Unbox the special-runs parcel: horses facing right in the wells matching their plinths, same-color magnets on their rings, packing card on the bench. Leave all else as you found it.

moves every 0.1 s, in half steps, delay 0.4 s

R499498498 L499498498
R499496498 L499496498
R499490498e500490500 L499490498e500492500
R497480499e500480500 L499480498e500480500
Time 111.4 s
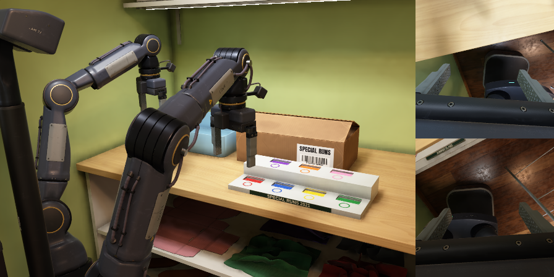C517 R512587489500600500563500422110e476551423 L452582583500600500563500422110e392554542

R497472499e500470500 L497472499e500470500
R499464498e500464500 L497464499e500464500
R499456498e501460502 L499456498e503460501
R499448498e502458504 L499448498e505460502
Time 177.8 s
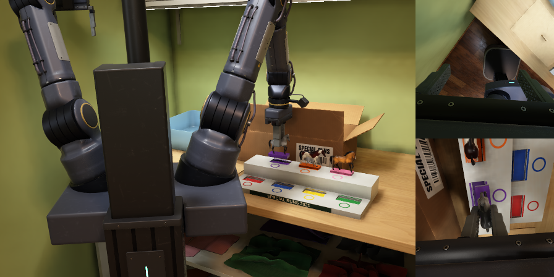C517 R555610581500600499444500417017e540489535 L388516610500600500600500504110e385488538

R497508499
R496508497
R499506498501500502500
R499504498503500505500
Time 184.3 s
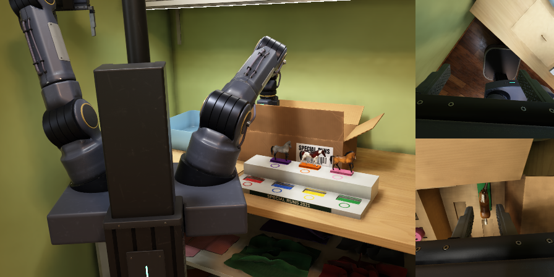C517 R556621658500600499552501585036e547535585 L388516610500600500600500504110e385488538

hold
hold
hold
R499498498502500499477
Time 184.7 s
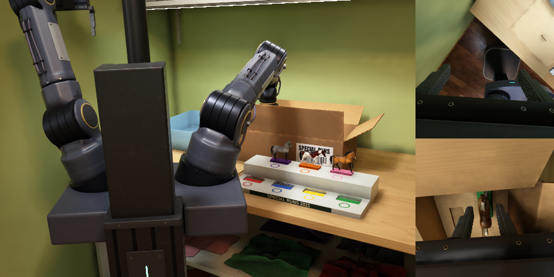C517 R556626657500600499552500585036e548538585 L388516610500600500600500504110e385488538

hold
hold
hold
hold
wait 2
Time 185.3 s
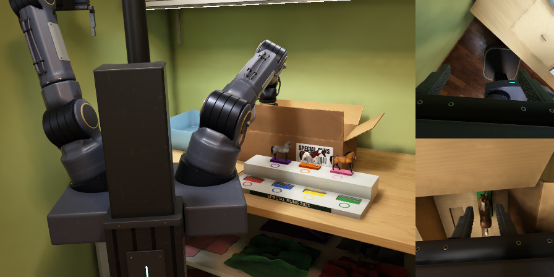C517 R556626657501600500552500585036e548537585 L388516610500600500600500504110e385488538

hold
R499482498500500500495
R499456498
R500426496500502500500
R502404490500506500500
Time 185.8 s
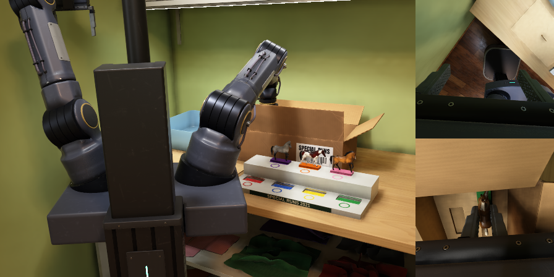C517 R556626658501600500552500585017e548537585 L388516610500600500600500504110e385488538

R503392485500508500500
R503390480500512500500
R506392472498518501500
R508394464498522501500
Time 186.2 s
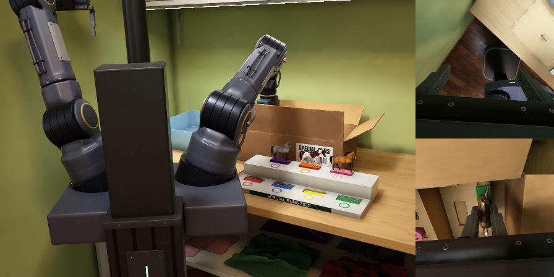C517 R556616657501600500553500585017e547533584 L388516610500600500600500504110e385488538

R512400455500530500500e507448453
R515408442500538500500e509444443
R519418429500546500500
R523428415500554500500
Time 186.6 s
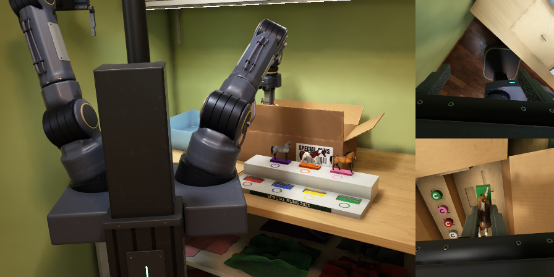C517 R558592653500600500562500578017e546521577 L388516610500600500600500504110e385488538

R526448407500560500500
R527466402501566502500
R529480397498570501500
R530490394498574501500
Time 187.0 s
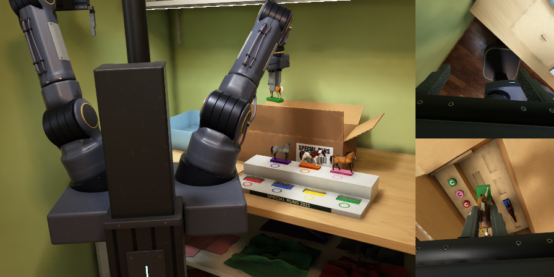C517 R561574640501600500583499556017e548508565 L388516610500600500600500504110e385488538

R530496394500574500500
R530498394500572500500
R529498392500572500500
R530500394500572500500
